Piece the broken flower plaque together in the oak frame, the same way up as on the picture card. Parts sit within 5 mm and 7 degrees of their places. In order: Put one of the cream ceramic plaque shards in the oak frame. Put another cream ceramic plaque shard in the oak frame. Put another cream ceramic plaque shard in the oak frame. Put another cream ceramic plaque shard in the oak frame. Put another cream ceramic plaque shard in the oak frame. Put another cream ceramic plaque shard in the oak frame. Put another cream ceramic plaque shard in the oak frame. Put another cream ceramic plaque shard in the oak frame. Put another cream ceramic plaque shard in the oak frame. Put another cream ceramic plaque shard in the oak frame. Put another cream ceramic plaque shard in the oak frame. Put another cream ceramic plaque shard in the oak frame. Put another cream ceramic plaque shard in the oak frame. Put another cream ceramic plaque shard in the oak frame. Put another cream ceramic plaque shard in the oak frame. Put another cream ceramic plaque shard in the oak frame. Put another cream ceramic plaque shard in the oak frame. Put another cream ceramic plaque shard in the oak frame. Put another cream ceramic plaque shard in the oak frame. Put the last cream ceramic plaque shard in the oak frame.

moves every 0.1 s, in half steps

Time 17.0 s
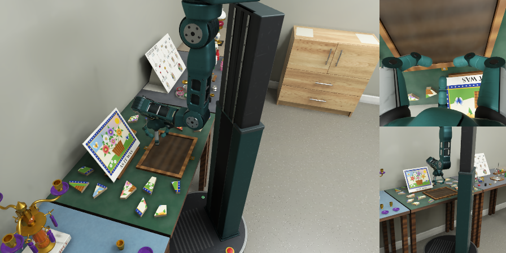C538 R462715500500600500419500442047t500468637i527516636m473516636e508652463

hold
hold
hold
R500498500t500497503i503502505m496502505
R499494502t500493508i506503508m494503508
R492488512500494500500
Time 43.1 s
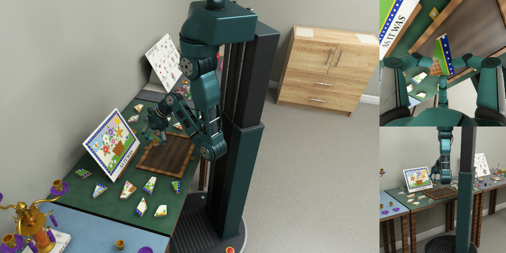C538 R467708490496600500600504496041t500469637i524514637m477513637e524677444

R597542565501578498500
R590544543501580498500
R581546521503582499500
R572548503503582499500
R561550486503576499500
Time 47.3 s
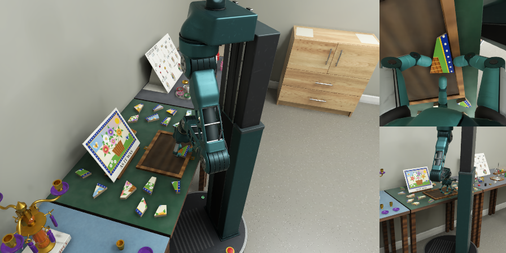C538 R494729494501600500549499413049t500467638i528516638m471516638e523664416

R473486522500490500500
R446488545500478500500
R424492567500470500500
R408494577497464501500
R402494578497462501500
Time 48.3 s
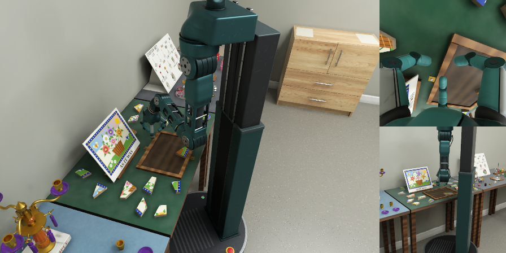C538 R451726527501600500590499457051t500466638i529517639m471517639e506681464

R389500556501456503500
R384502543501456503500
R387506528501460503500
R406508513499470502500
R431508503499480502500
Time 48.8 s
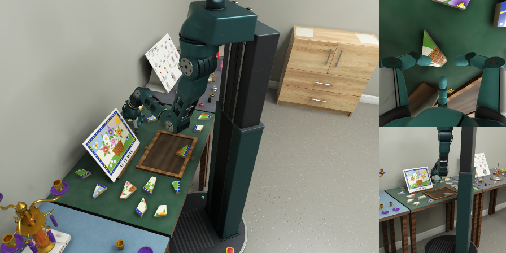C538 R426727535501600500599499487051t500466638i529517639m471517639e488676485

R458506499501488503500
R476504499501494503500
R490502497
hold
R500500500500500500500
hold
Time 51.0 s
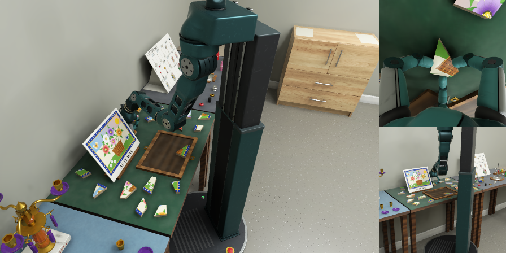C538 R420733535500600500600500493042t500470637i525515636m475514636e484674487

hold
Rt500503498i494496498m506496498
Rt500504497i493496498m507496497
Ri492496498m508496497
Rt500504498i491495497m508495496
Rt500505498i491495496m509495496
R500498500i490494495m510494495
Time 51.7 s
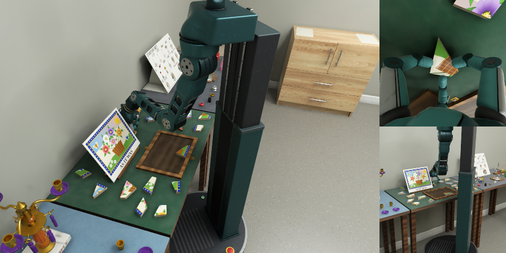C538 R420733535500600500600500493041t500470637i525514636m475514637e484674487

R500480500t500506497
R502462501i488493494m511494494
R508458506502498501500t500507497m512493494
R520466514503496504500t500506497i489494494m511494494
R542474532507494508500i488493493m512493493
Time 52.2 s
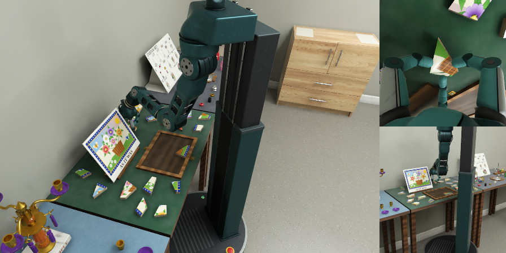C538 R421726536499600501600501494041t500470637i525514637m476514637e485674487

R566480551514488512500t500507496i487492492m513493492
R590480561522474513500t500508496i486492492m514492492
R602478560530458511500
R596478544535446506500
R580478524539436502500
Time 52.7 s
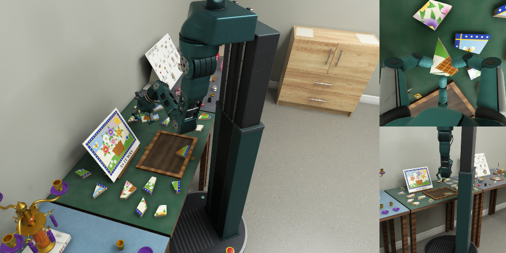C538 R442720550486597519597509523041t500470637i525514637m476514637e496677485

R559482503542432497500
R543484490542432492500
R532484480542434488500
R527484473543434486500
R522488466545436482500
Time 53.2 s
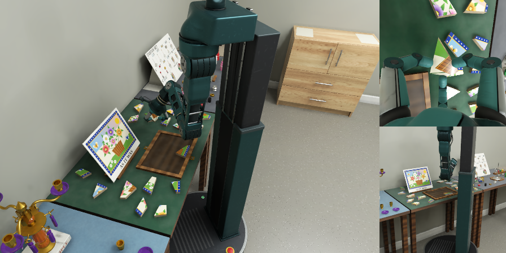C538 R453715548473587542567485573041t500470637i525514637m476514637e502680476

R516488463546438480500
R511488461547438479500
R508490457546440476500
R506492454547440474500
R505492451547442474500
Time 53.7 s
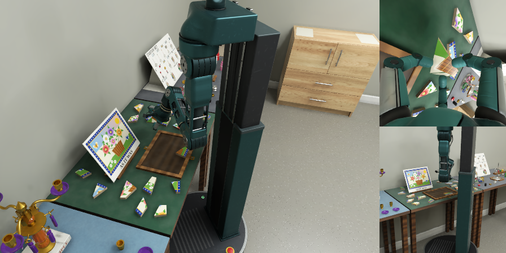C538 R456713539462574556522448583041t500470637i525514637m476514637e508681462

R503492450544442471500
R501496449539442463500
R499498448536442460500
R500500446534442459500
R500500446531440460500
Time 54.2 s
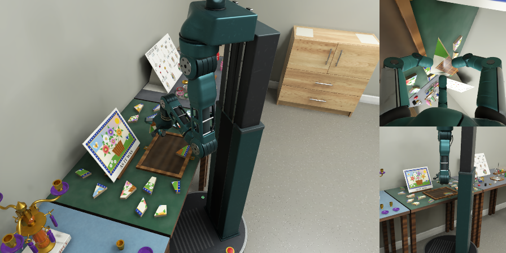C538 R456711525452565558459424551041t500470637i525514637m476514637e517679451

R500500446530440459500t500507497i485492491
R501502449526440457500
R500506451522440453500
R501506453517440453500
R500506455514440454500
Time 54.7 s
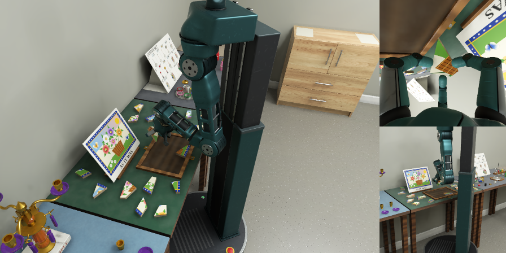C538 R457712512450572547420441506041t500470637i525514637m476514637e525678453

R502508456514438455500
R503510459514436455500
R506512461513434457500
R509512464510434458500
R511514470505434455500
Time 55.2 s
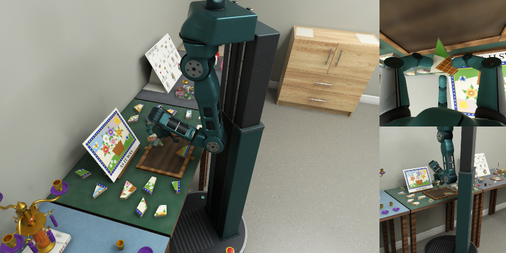C538 R458715501461587529417480447041t500470637i525514637m476514637e528678458

R513516475498434454500
R516520481494436454500
R522522484491438455500
R522522491488444458500
R521522497485452463500
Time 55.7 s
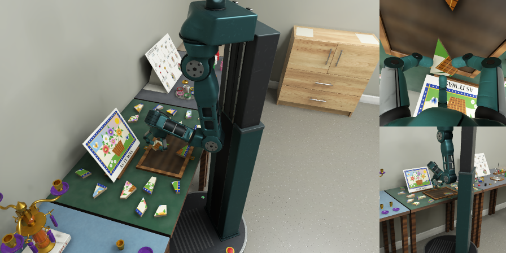C538 R463721495487599509455502411041t500470637i525514637m476514637e525678459

R516516499487466473500
R512510499488480483500t500507497i485492490m514493491
R504504500
R502502501499498497500
hold
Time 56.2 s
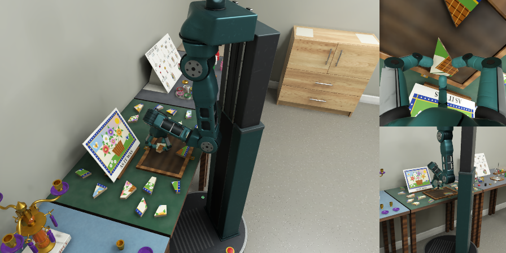C538 R466723495501600500471500404041t500470637i525514637m476514637e522679459

hold
B499500500
B491500500
B476500501
B461500506
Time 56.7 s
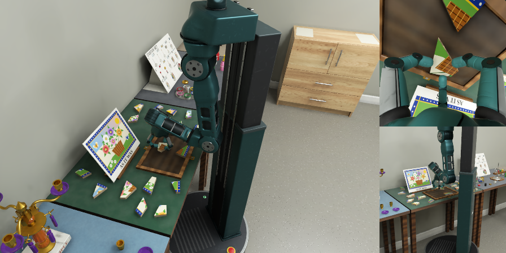C538 R469724497501600500469501405041t500470637i525514637m476514637e526679460

B455499513
B459499513
B473498511
Rt500506497i485492490m515493491
hold
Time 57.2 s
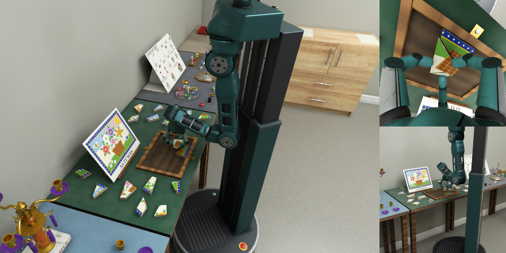C538 R487723502500600500471500404041t500470637i525514637m476514637e542679466

Ri485492490m515493491
Ri485492490m515493491
Ri485492490m515493491
Ri485492490m515493491
Ri485492490m515493491
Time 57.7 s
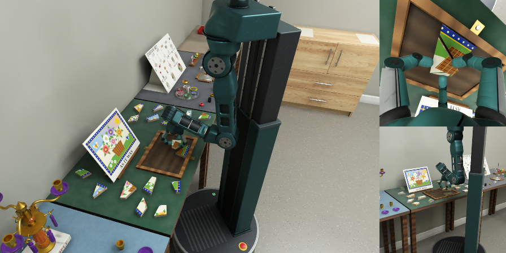C538 R485723502501600500471500404041t500470637i525514637m476514637e541679466

Rt500506498i485492490m515493491
Ri485492490m515493491
Ri485492490m515493491
R502500501t500506497i485492490m515493491 B500500500
R502512501i485492490m515493491
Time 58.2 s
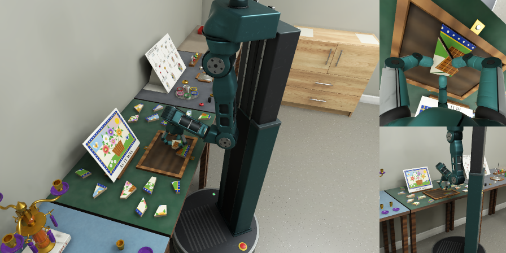C538 R485723502501600500471500404041t500471638i525514636m476514637e541679466

R499524502503500499500i485492490m515493491
R500528500i485492490m515493491
R500520500i485492490m515493491
R503514499i485492490m515493491
R502510496i485492490m515493491
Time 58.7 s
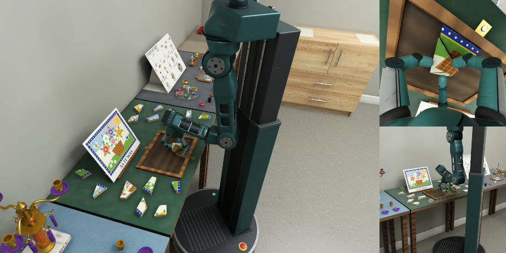C538 R485729502501600501471502404041t500471638i525514636m476514637e542679465

R500510496i484492490m515493491
R499508497i484492490m515493491
R501506498i484492490m515493491
Rt500505498i487494492m512495493
Rt500502499i495497497m505498498
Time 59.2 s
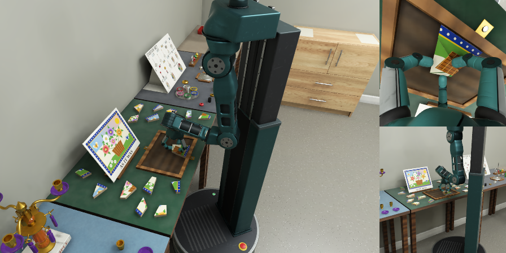C538 R485731501501600501471502404041t500471638i524514637m476514637e543679465

Rt500499500i501500500m499500500
hold
Rt500497500i502501500m498501500
Rt500497500i503502500m496502500
Rt500498499m497502500
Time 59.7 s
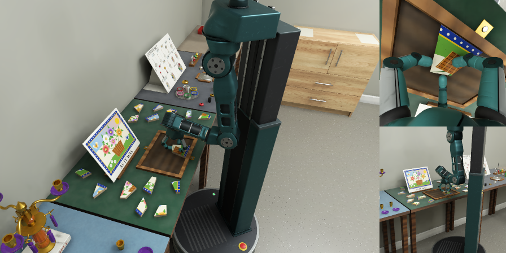C538 R485731501501600501471502404045t500468638i526515637m474515637e543679465

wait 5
R502500501
hold
hold
hold
R500482500
R500466500t500499502i503502504m498501503
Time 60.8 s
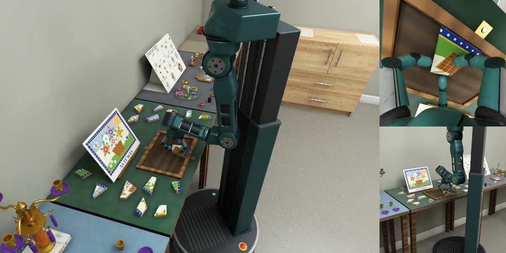C538 R486730501501600501471502404048t500467637i528516637m472516637e543679465

R499458502t500495508i508504511m494504510
R500464500t500487515i510506515m489507515
R500478500i508505511
Ri505503506
hold
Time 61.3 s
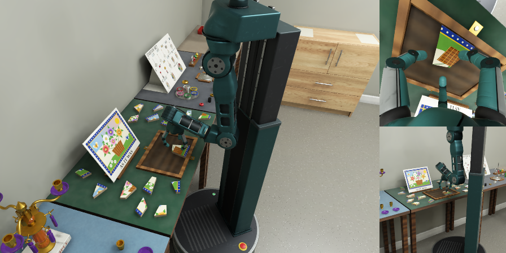C538 R486722502501600501471502404075t500455652i539523652m460523652e542679466

hold
Rt500499500 B501500500
B510500500
B525500500
B540500501
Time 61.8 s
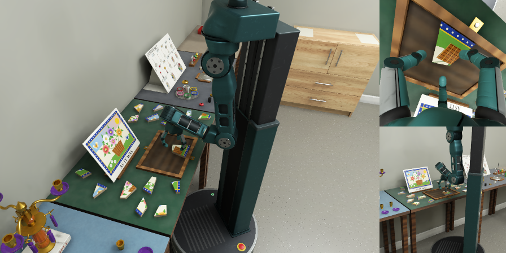C538 R483722500500600501471501404076t500454653i540523653m460523653e538679464

B545500501
B540500502
B525500501
hold
hold
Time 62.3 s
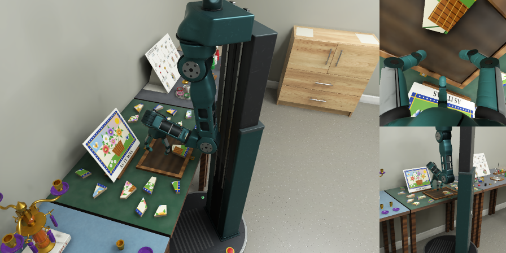C538 R466723494502600502471502404076t500454653i540523653m460523653e523679459

hold
hold
hold
hold
hold
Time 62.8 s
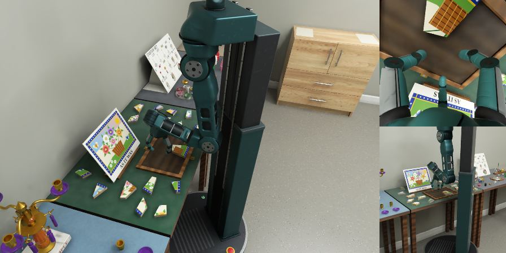C538 R467723494501600501471502404076t500454653i540523653m460523653e523679459

hold
hold
hold
R487486500501500503500
R475466501500498509500
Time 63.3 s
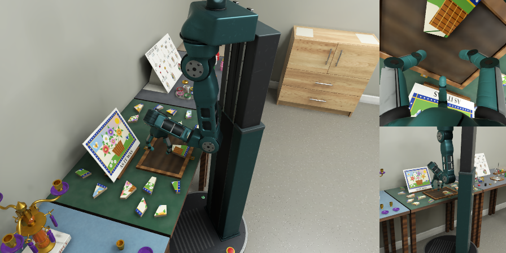C538 R467722494501600501471502404076t500454653i540523653m460523653e523679459

R453436505500494518500
R434412507501490525500
R415400504500488531500
R407402498498484535500
R402406491496482538500
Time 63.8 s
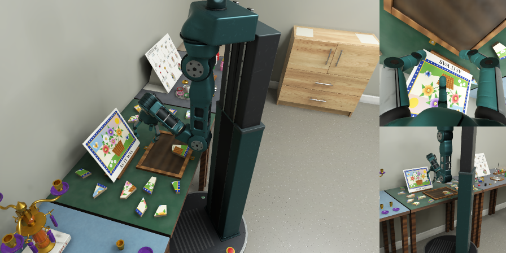C538 R448701495478598500480496402076t500454653i540523653m460523653e510681463

R401410484497480541500
R399414474496480543500
R397418464496478543500
R395428451492476534500
R394436440488476523500
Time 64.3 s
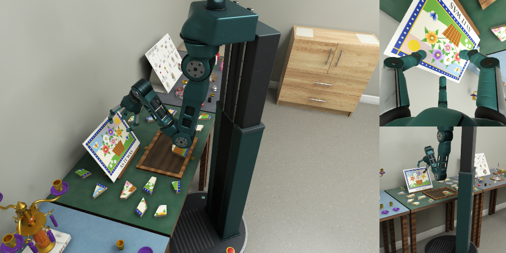C538 R421679487447584490501489401076t500454653i540523653m460523653e493679467

R396450427486474511500
R397462415487474504500
R403476404488472501500
R411490397493472496500
R420514392498468481500
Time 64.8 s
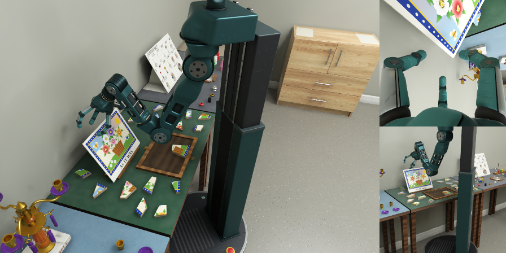C538 R396670464449580469525479405076t500454653i540523653m460523653e470672464

R426538393504466466500
R438562406511464456500
R448580420516464450500
R463592441518462451500
R473600460517460457500
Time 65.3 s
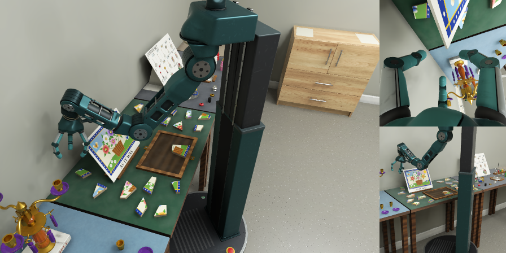C538 R382686442493594468545474414076t500454653i540523653m460523653e451659454

R483604476516460463500
R491600491514464469500
R495596502511468474500
R496586507507476481500
R498570508505482487500
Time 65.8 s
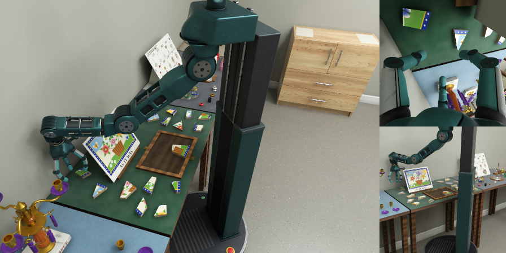C538 R380708439525595480560468427076t500454653i540523653m460523653e440646450

R501548507505490491500
R502530505503494495500
R503516508
R505510516
R509510531
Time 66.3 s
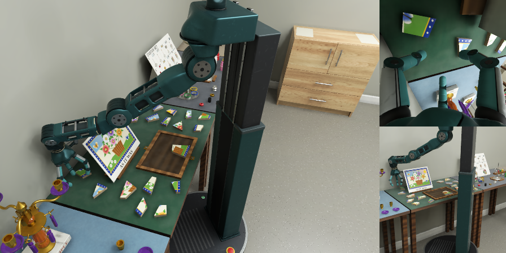C538 R381717441532593484563466430076t500454653i540523653m460523653e436641450

R513514545
R516516553
R515518555
R515516550
R514514543
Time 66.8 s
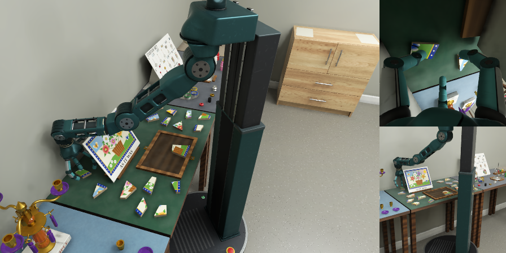C538 R384721452532593484563466430076t500454653i540523653m460523653e441649457

R511510532
R505506521
hold
R501502503
R500500500
hold
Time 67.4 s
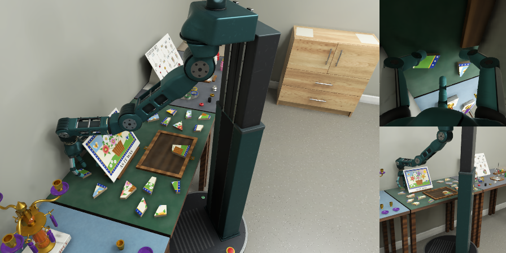C538 R386723458532593484563466430076t500454653i540523653m460523653e443652460

hold
R500502500
R500506500
R500512500
R500516500
R502516501
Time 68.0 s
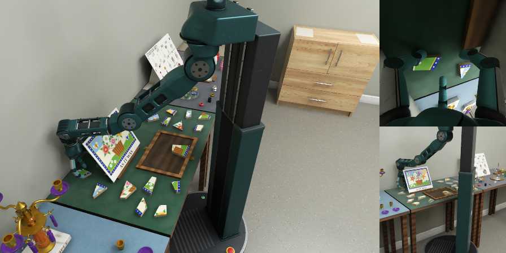C538 R386725458532593484563466430076t500454653i540523653m460523653e443651459

R501514498
R496508489
R494504477
R492500471
R495498475
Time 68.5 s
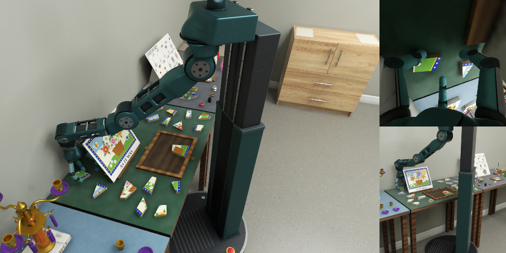C538 R385727454532593484563466430076t500453653i540523653m460523653e441648458

R496494487
R498490499t500503499i498499499m502499499
R500478504t500508493i493496492m507496492
R503468504t500511488i489494486m510494486
R502474501t500511486i491495488m509495488
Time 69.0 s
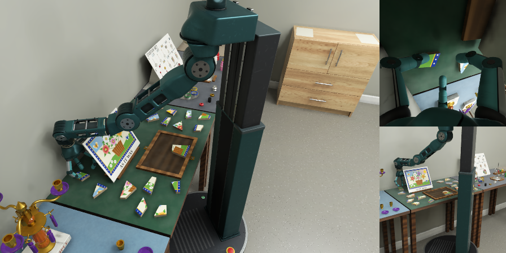C538 R384723454532593484563466430060t500461646i533519646m467519645e442650457

Rt500507496i497498499m503498499
R500498500t500497503i500500499m500500499
Rt500498500i498499496m502499496
Rt500500496
Rt500504495i500500499m500500499
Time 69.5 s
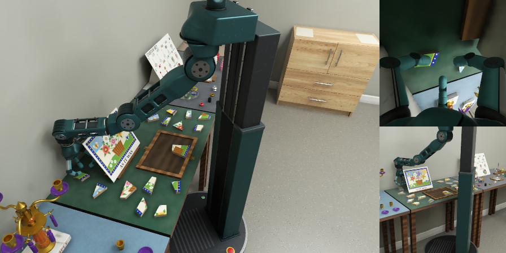C538 R385721454532593484563466430048t500466639i527516637m473516637e442650457

Rt500505497i495497498m505497498
Rt500501498i500500499m499500499
R500496500t500500501i498499498m502499498
R496492496501500503500t500500501i499499498m501499498
R488486485501500507500t500500501i499500500m501500500
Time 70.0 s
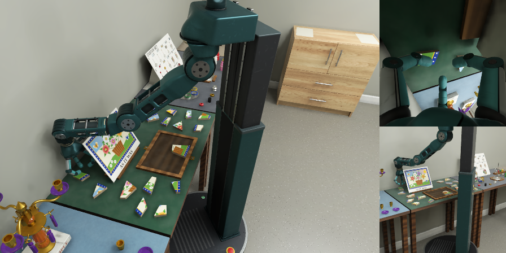C538 R384720453531594484564467430043t500468638i525515635m475515635e442650457

R478478464503502513500t500498500i503502502m497502502
R469466433506506523500i505503504m495503504
R467456405510510534500i504502503m496502503
R474452386511514541500
R476450396512516542500
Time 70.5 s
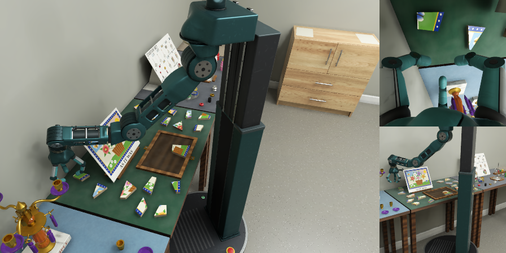C538 R376711433504599489564489424051t500466638i529517639m471517639e447653447

R470452431513520540500
R461460471512518535500
R465476503505512521500
R475490514503506508500
hold
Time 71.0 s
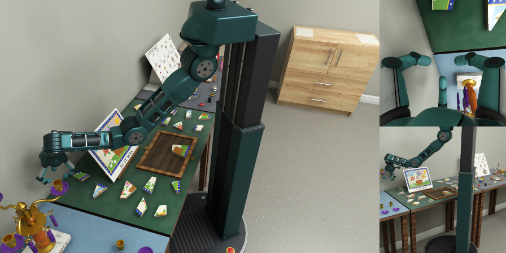C538 R368703428483599497555507417051t500466638i529517639m471517639e449653440

R498500504
hold
hold
R502502501
R500514500e500514500
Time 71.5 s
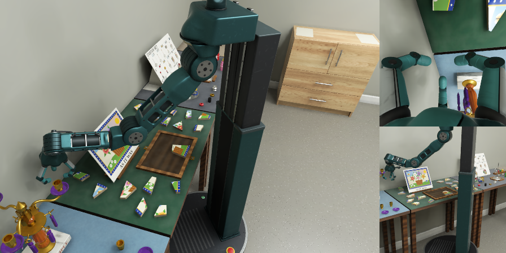C538 R368704429483599497555507417051t500466638i529517639m471517639e449653440

R500530500e500530500
R500546500e500542500
R500554500e500546500
R500554500e500546500
R500548500e500546500
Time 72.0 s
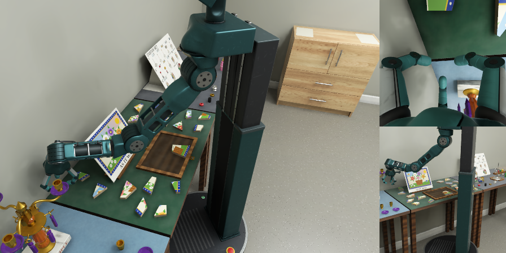C538 R368715428484599497555507417051t500466638i529517639m471517639e449662440

R500544500e500546500
R500542500e500546500
R500532500e500544500
hold
hold
